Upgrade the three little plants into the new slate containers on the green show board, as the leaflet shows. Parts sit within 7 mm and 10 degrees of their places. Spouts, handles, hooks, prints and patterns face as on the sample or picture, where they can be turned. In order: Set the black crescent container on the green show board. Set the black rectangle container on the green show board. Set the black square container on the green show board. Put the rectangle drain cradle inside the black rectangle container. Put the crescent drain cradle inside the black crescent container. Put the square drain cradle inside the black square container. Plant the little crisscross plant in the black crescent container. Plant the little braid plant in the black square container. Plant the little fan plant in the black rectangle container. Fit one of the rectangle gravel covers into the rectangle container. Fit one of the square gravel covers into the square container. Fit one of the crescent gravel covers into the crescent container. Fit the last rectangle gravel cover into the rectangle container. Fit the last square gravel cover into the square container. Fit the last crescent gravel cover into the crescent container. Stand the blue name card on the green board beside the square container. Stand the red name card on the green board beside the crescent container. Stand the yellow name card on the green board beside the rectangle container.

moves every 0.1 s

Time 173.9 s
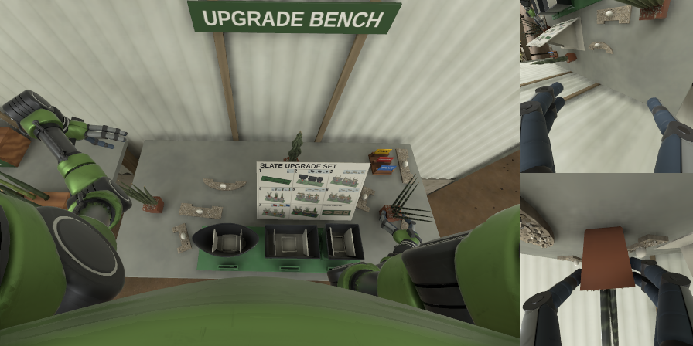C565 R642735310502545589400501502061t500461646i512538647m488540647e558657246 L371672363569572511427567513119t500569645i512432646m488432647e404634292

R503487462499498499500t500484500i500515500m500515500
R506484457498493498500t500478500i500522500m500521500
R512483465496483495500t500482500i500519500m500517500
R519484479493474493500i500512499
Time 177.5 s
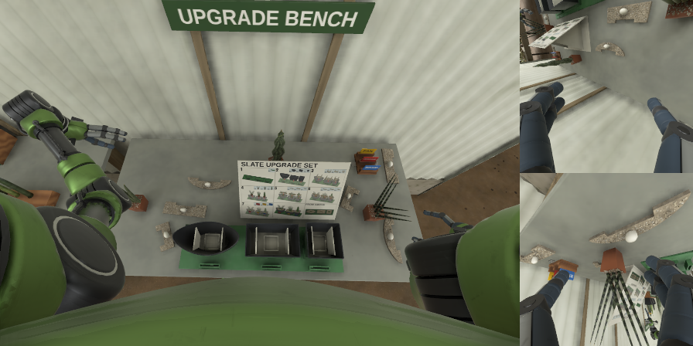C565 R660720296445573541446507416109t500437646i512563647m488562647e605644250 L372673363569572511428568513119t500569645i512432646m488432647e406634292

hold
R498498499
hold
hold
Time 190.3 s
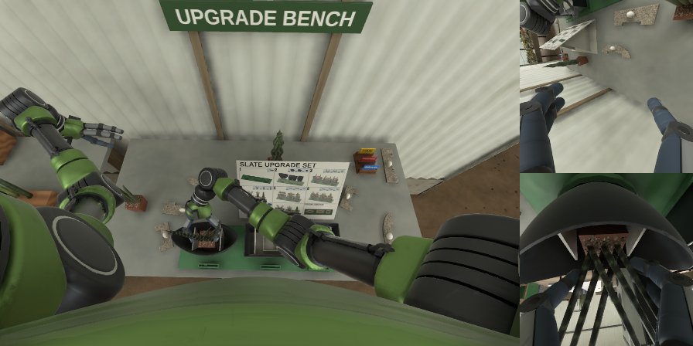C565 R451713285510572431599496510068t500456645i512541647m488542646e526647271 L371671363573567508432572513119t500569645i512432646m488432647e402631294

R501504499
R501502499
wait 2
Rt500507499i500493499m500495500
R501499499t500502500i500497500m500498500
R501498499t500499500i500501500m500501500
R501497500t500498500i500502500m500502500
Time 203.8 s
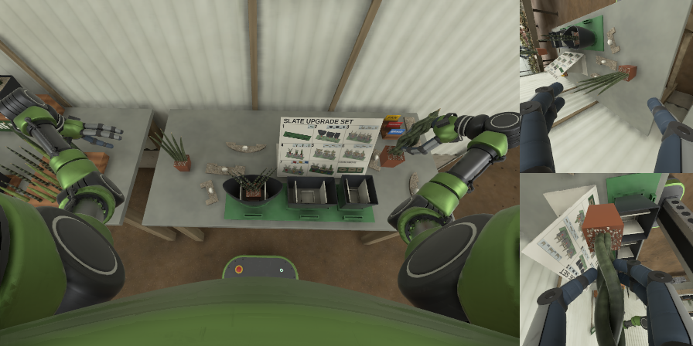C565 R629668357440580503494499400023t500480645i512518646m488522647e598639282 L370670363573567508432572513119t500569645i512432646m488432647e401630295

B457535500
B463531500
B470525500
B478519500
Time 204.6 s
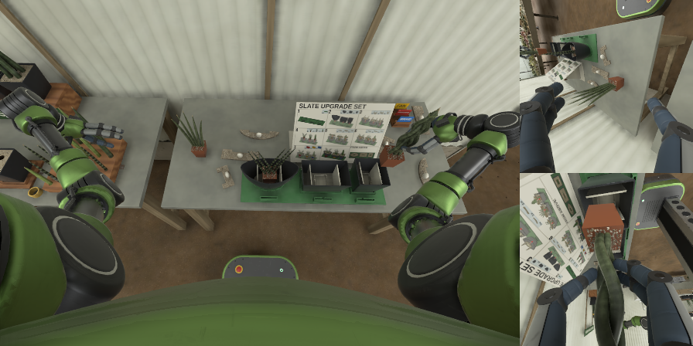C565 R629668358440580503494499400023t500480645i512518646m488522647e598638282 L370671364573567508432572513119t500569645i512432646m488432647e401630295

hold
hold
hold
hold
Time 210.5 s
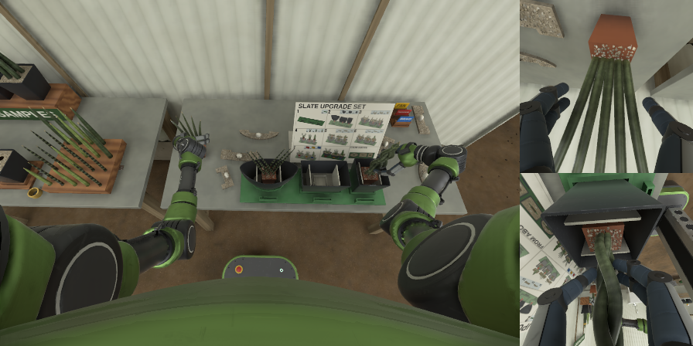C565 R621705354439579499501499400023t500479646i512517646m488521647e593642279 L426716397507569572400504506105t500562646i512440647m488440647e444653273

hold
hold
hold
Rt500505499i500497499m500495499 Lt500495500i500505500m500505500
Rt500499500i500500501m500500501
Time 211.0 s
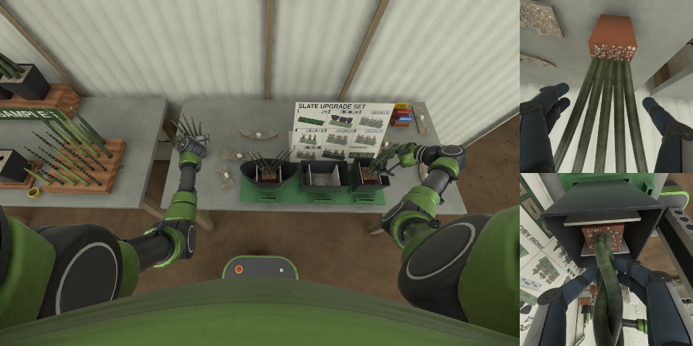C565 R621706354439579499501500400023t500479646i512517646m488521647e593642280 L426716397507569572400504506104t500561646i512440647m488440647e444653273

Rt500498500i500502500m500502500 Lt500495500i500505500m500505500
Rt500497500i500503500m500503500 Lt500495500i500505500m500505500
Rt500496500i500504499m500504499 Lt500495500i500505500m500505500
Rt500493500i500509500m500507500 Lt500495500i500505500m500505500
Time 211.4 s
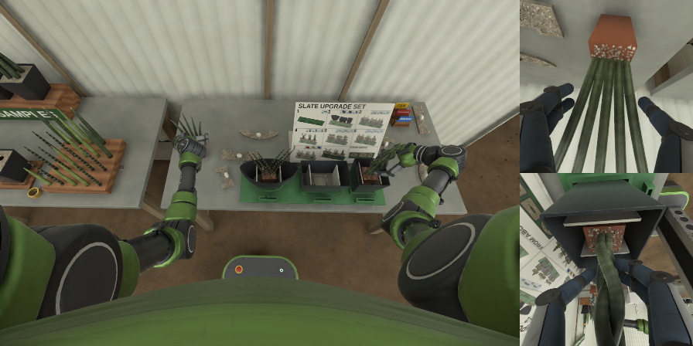C565 R621706354439579499501499400028t500477646i512520646m488524647e593642279 L426716397507569572400504506091t500555645i512446647m488446647e444653273

R499499499t500486500i500517500m500513500 Lt500495500i500505500m500505500
Rm500511500 Lt500495500i500505500m500505500
Ri500509500 Lt500495500i500505500m500505500
Lt500495500i500505500m500505500
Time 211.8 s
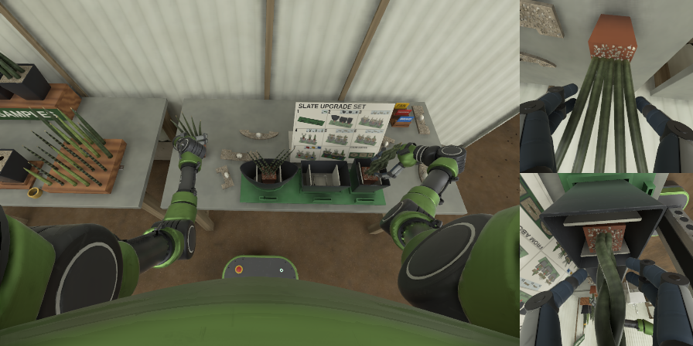C565 R621706354439579499501499400056t500463646i512536646m488536647e593642279 L426716397507569572400504506078t500548645i512453647m488453647e444653273

Lt500495500i500505500m500505500
Lt500495500i500505500m500505500
Lt500495500i500505500m500505500
Lt500495500i500505500m500505500
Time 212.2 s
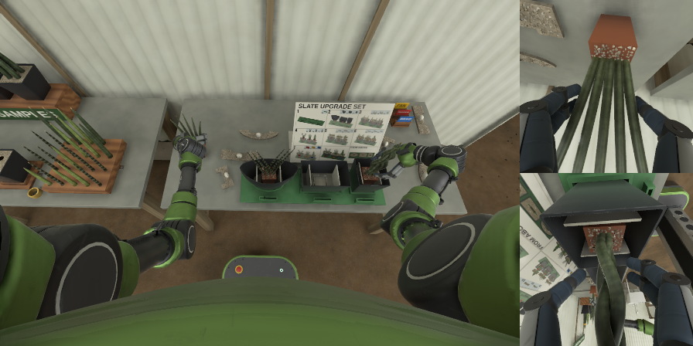C565 R621706354439579499501499400057t500462646i512536646m488537647e593642279 L426716397507569572400504506067t500543645i512457647m488459647e444653273

Lt500499500i500499500m500505500
Lt500501500i500499500m500505500
Lm500505500
Lm500505500
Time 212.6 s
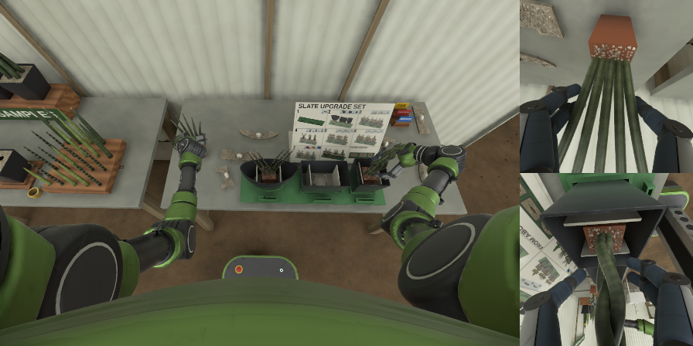C565 R621706354439579499501499400057t500462646i512536646m488537647e593642279 L426716397507569572400504506065t500543645i512457647m488463647e444653273

Lm500505500
Lt500496500i500503500m500502500
Lt500491499i500506500m500504499
Lt500488499i500508500m500506499
R500498499 L499497499
R503496499 L499494499t500489499i500509499m500509499
R509494499 L501486498t500490499
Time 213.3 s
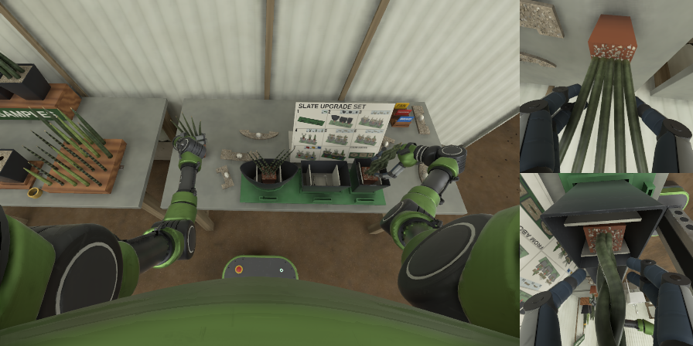C565 R621706354439579499501499400057t500462646i512536646m488537647e594642279 L426716397507569572400504506060t500540645i512458647m488466646e444653273

R515493499 L505477498500499501500
R524491499 L512466495
R532488498 L521456492501498501500
R537487496 L528450489501498500500t500491499i500509499
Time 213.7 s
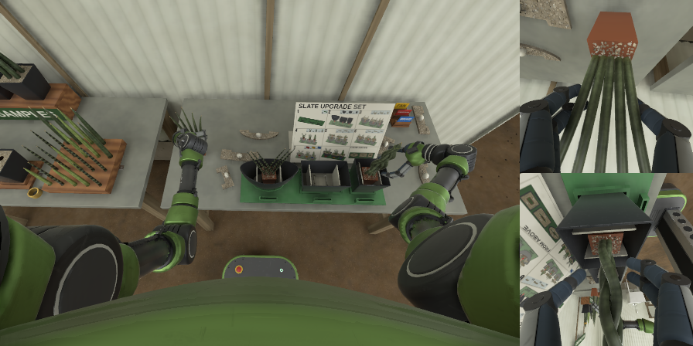C565 R628703354439579499501500400057t500462646i512536646m488537647e599637282 L430706396505569572400503505057t500538645i512460646m488468646e445654269

R536489491500502500500 L533447488500498500500
R530493489500503499500 L535447486
R521496488500504499500 L535447486500499500500
R511498491 L534448485500499500500
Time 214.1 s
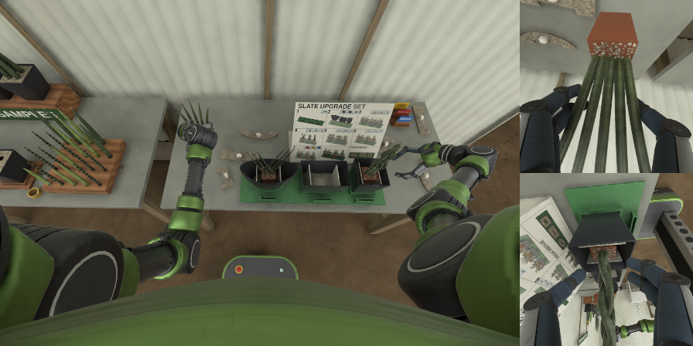C565 R639701351439579501498499400057t500462646i512536646m488537647e606632283 L441688392504569572400502503057t500538645i512460646m488468646e447655265

L534448484500499500500
L533450484
L531453485500499501500
L526461488
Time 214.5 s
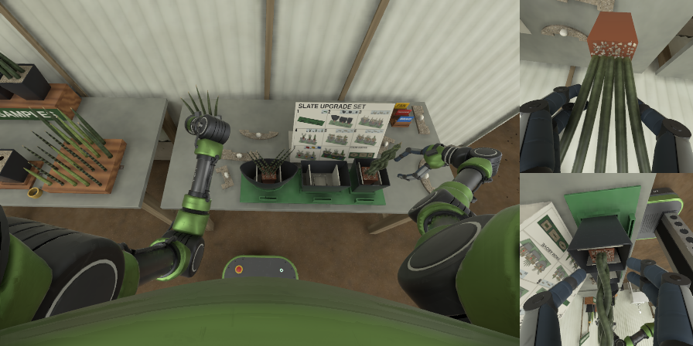C565 R640701350439579501497499400057t500462646i512536646m488537647e607632282 L453672387502569572400502502057t500538645i512460646m488468646e449655265

L519471491
L510482494
L504491496
hold
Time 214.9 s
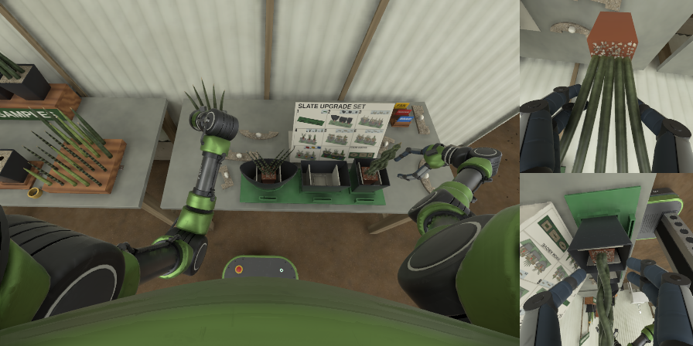C565 R640701350439579501497499400057t500462646i512536646m488537647e607632282 L458664385501569572400501501057t500538645i512460646m488468646e451654266

hold
hold
hold
B500498500
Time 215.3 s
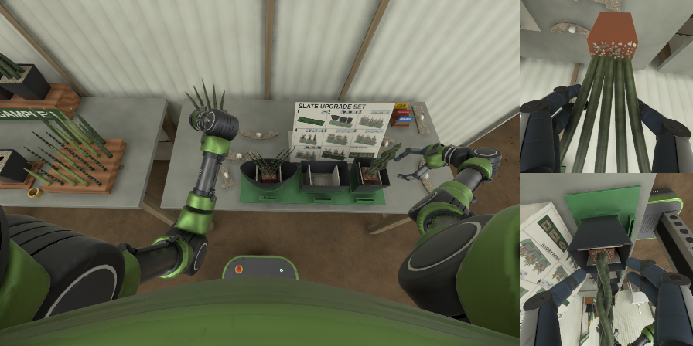C565 R640701350439579501497499400057t500462646i512536646m488537647e607632282 L458664385502569572400501501057t500538645i512460646m488468646e451654266

B500493500
B500485500
L501498499 B500477500
B500469500
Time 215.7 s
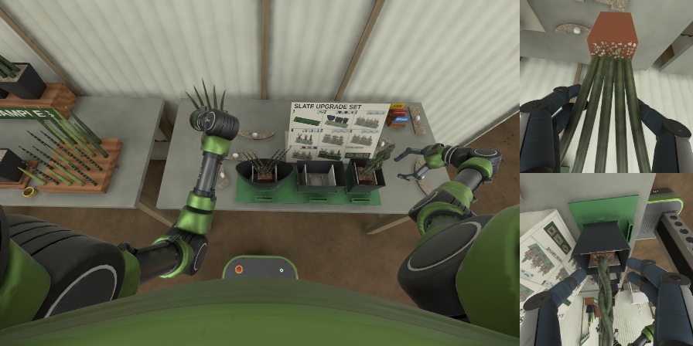C565 R641700350439580501497499400057t500462646i512536646m488537647e607632282 L459664385502569572400502501057t500538645i512460646m488468646e451654266

R504501498 B500463500
B499456500
B499451500
B500447500
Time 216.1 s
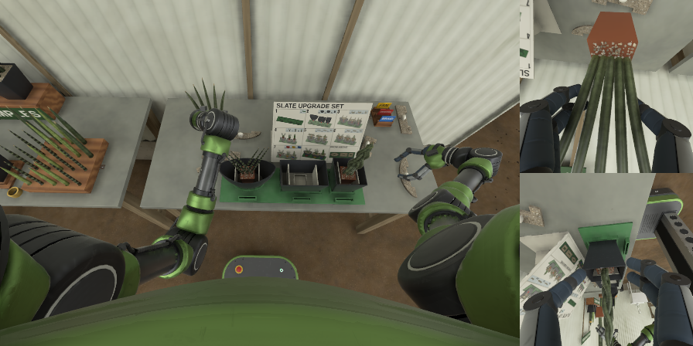C565 R641700350439579501497499400057t500462646i512536646m488537647e605632282 L458664385502569572400501501057t500538645i512460646m488468646e449654266

B500444500
B500441500
B500439500
B500439500
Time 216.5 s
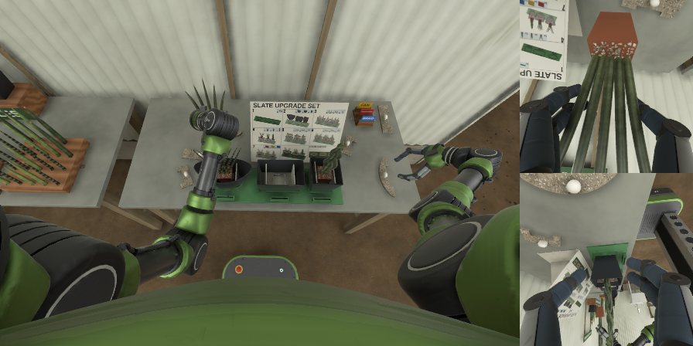C565 R641701350439579501497499400057t500462646i512536646m488537647e604632282 L458664385502569572400501501057t500538645i512460646m488468646e448654267

B499439500
B499441500
B500444499
B500448499
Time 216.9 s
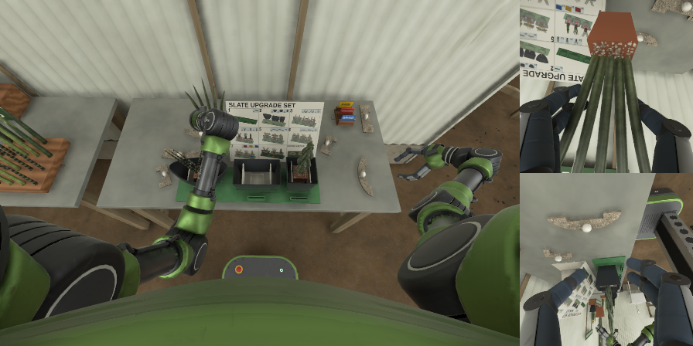C565 R640701350439579501497500400057t500462646i512536646m488537647e603632283 L457664385502569572400501501057t500538645i512460646m488468646e447654267

B500452500
B499458501
R497498499 B500464500
B500471500
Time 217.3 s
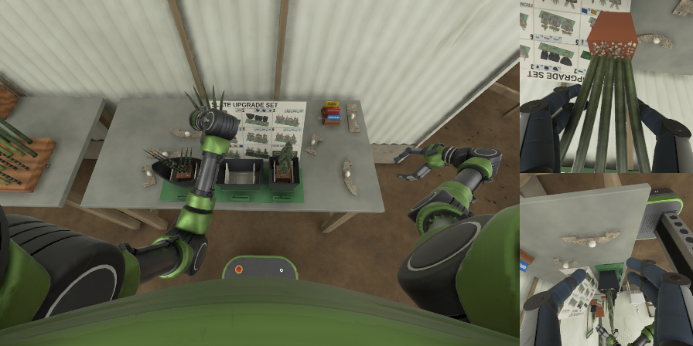C565 R640701350439579501497499400057t500462646i512536646m488537647e605632282 L457664385502569572400501501057t500538645i512460646m488468646e450654266

B500478500
B500486500
hold
hold
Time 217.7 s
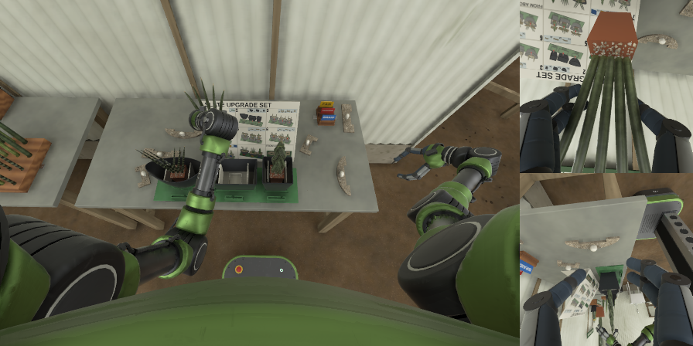C565 R639701350439579501497499400057t500462646i512536646m488537647e605632282 L457664385501569572400501501057t500538645i512460646m488468646e449654266

hold
hold
hold
hold
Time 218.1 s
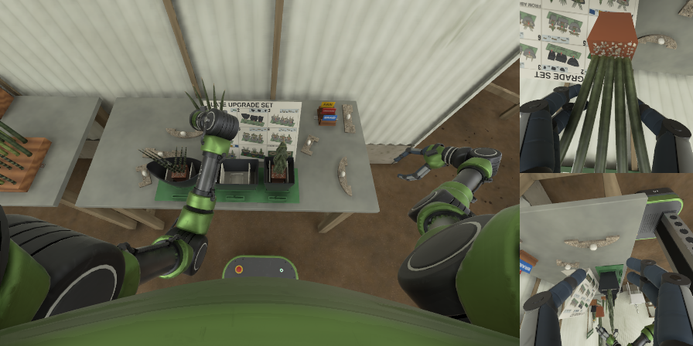C565 R641700350439579501497499400057t500462646i512536646m488537647e607632282 L458664385502569572400501501057t500538645i512460646m488468646e452654266

hold
hold
hold
hold
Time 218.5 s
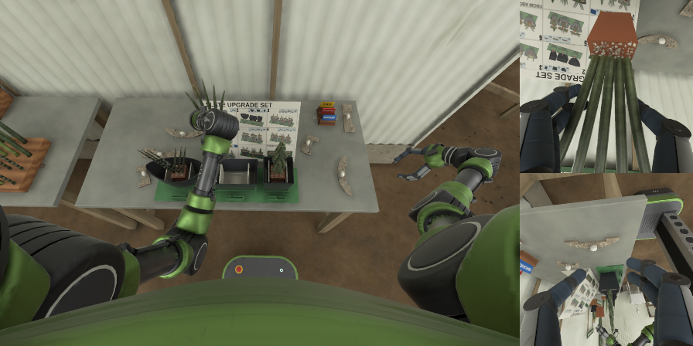C565 R640701350439579501497499400057t500462646i512536646m488537647e607632282 L458664385502569572400501501057t500538645i512460646m488468646e451654266

L500501496
L502503493
L506507487500500499500
L509511481
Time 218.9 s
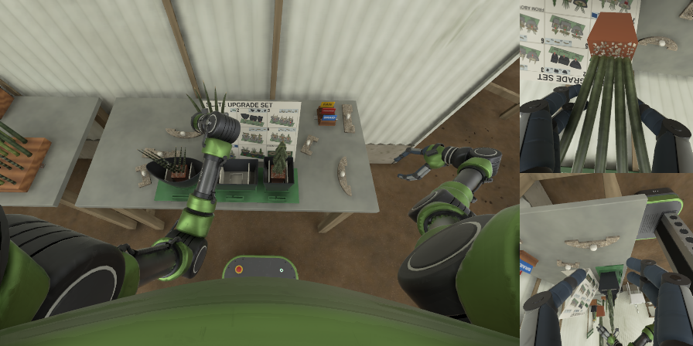C565 R641701350439579501497499400057t500462646i512536646m488537647e607632282 L459665383502569572400501501057t500538645i512460646m488468646e451655265

L513517473500501498500
L517522467
L519527461
L521529459500502499500
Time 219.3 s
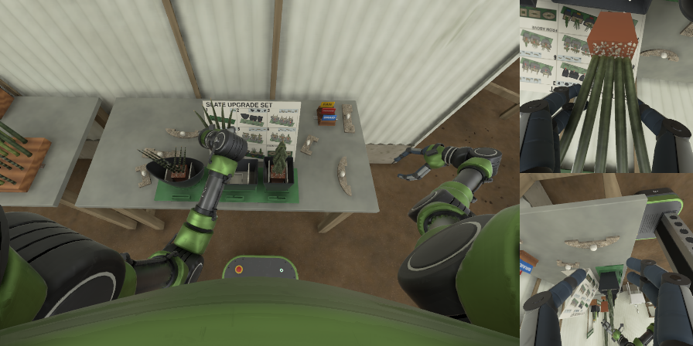C565 R640701350439579501497499400057t500462646i512536646m488537647e607632282 L465674372503569572400503502057t500538645i512460646m488468646e448656256

L521530459
L519532461499503499500
L514535470
L508536480
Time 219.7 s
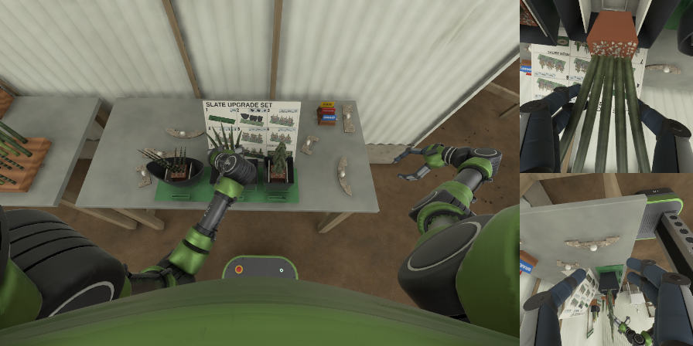C565 R640701350439579501497499400057t500462646i512536646m488537647e607632283 L472685360506569572400504505057t500538645i512460646m488468646e444657246

L503530490
L501521495
L500511498
hold
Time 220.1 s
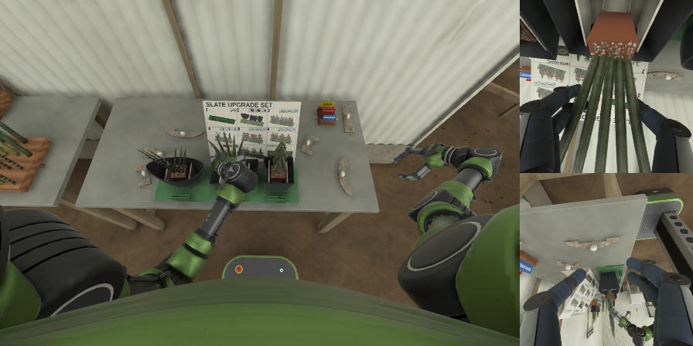C565 R640701350439579501497499400057t500462646i512536646m488537647e607632283 L473692359506570572400504505057t500538645i512460646m488468646e443657243

hold
hold
L498501499500501500500
L498503500501502500500
L499507500501503499500
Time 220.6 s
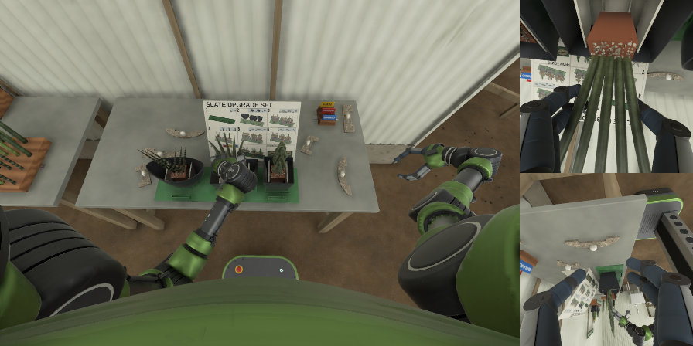C565 R640701350439579501497499400057t500462646i512536646m488537647e607632283 L473693359507570572400504506057t500538645i512460646m488468646e443656243

L499510500502504499500
L499515500
L499518500
L499521500
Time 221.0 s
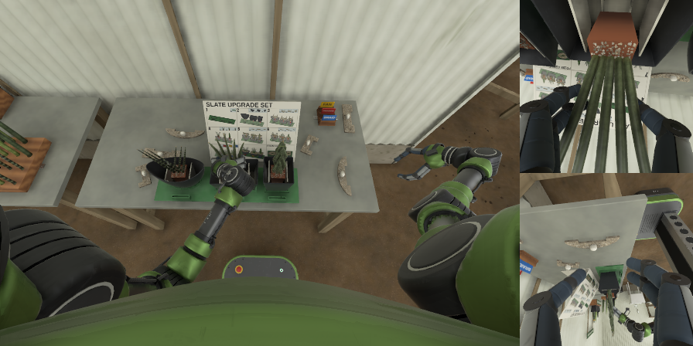C565 R640701350439579501497499400057t500462646i512536646m488537647e607632283 L473698359510568572401504509057t500538645i512460646m488468646e442656242

L499522499
L499521499
L499520498
L500516499
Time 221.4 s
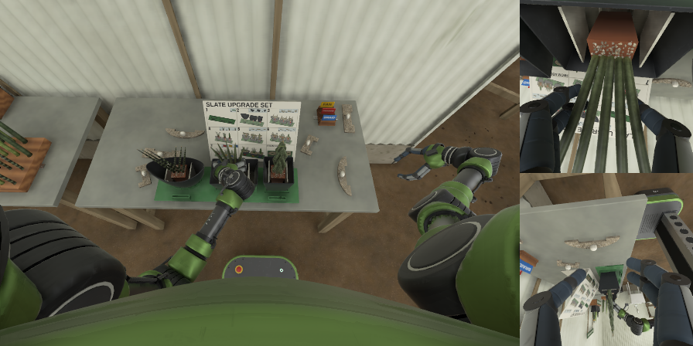C565 R640701350439579501497499400057t500462646i512536646m488537647e607632283 L473706360510568572401504509057t500538645i512460646m488468646e442656242

L499513498
L499510499
L499509498
L499507499
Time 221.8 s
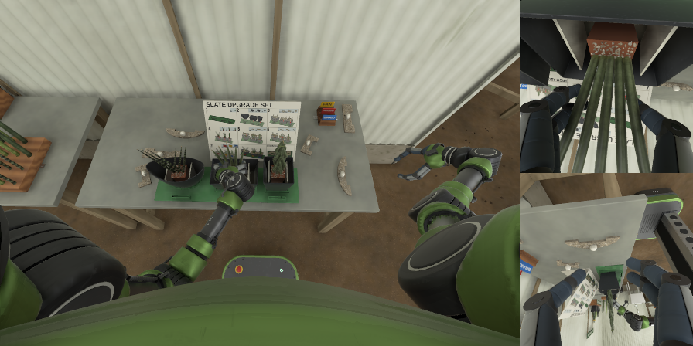C565 R640701350439579501497499400057t500462646i512536646m488537647e607632283 L473710360510568572401504509057t500538645i512460646m488468646e443656243

L499504499
L499502499
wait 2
Lt500493499i500507499m500505499
L499499499t500498500i500502500m500502500
L499498499t500501500i500499500m500499500
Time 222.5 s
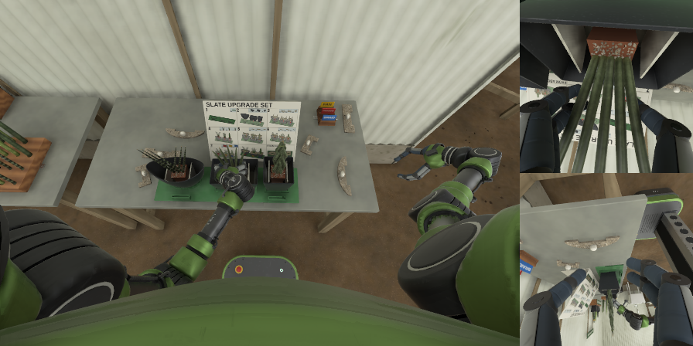C565 R640701350439579501497499400057t500462646i512536646m488537647e607632283 L473711360510568572401504509058t500538645i512459646m488468646e443657243

L498497499t500502500i500498500m500498500
L498497496t500503500i500497500m500497500
L498497491t500504500i500496500m500496500
L499495483t500512500i500489500m500482500
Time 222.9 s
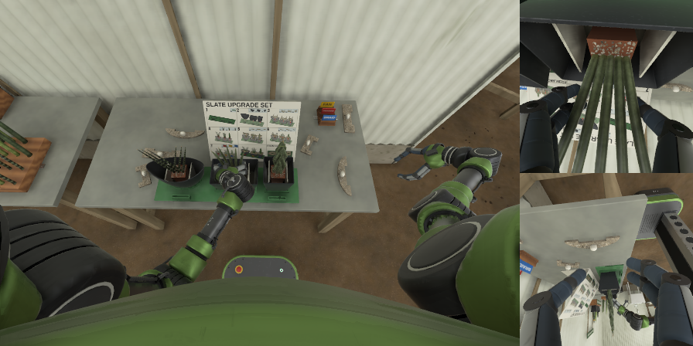C565 R640701350439579501497499400057t500462646i512536646m488537647e607632283 L472711359510568572401504509063t500541645i512457646m488465646e442656242

L498491474t500519500i500481500m500471499
L492486465498500500500t500518500i500483500m500472498
L481484460494499500500t500511500i500491499m500487499
L461486466488498500500m500498500
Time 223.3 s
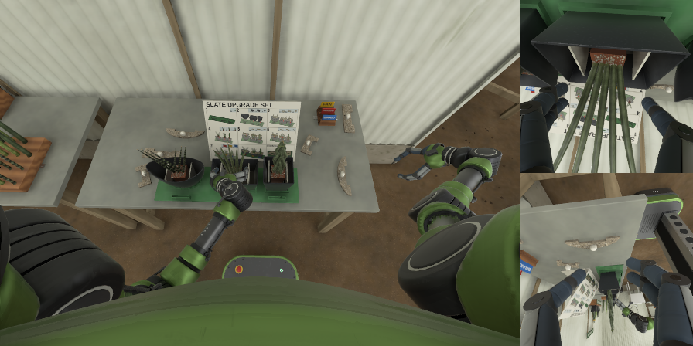C565 R640701350439579501497499400057t500462646i512536646m488537647e607632283 L471708350510569571401504509105t500560645i512439647m488437646e437655235

L442490477483497500500
L430494488480496499500m500502501
L425496494479496499500i500500501
L424497498480496499500
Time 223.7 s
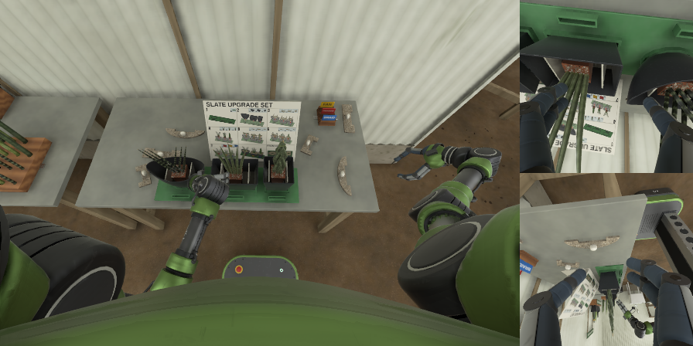C565 R641701351439579501497499400057t500462646i512536646m488537647e607632283 L450705343508584554400507504107t500563645i512438646m488438646e440654228

L423497499480497499500
L422498499481497498500
L421498500482498497500
L421499500483498496500
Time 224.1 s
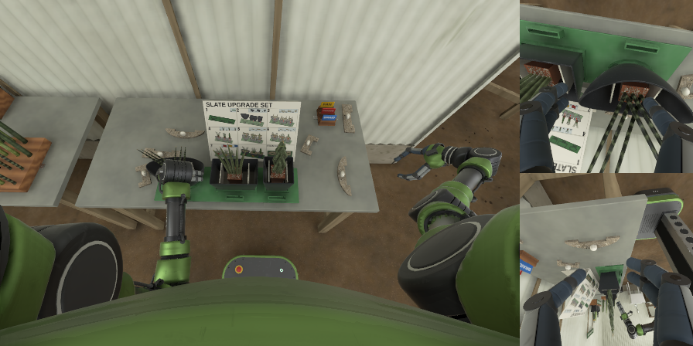C565 R640701350439579501497499400057t500462646i512536646m488537647e607632283 L427704342509593537400509500107t500563645i512438647m488438647e446656237

L421499501484499496500
L421499501485499496500
L421498502486500495500
L421497503486500494500
